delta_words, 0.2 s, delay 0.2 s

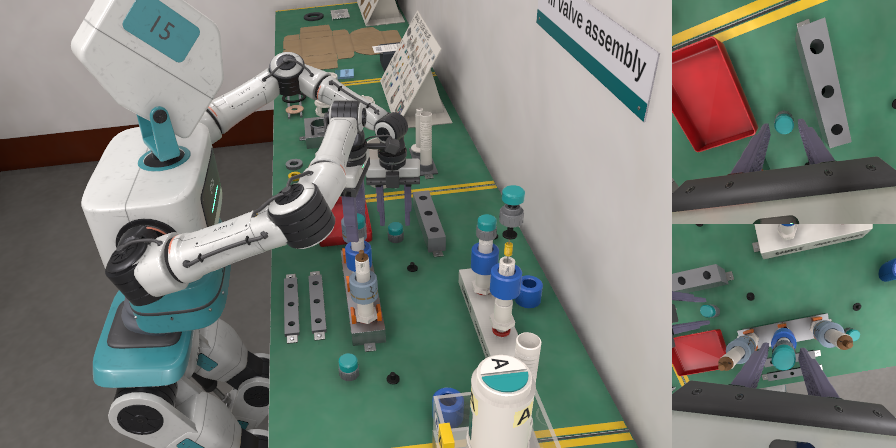R -23 787 1109, 0 100 0, -26 0 -97, 56. L 72 933 1336, 0 100 0, 99 0 -11, 52. Base. Camera 994, -5 57 82, 100 8 0

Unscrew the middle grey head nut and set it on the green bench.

R down 2 cw 43 L right 0 B500500500
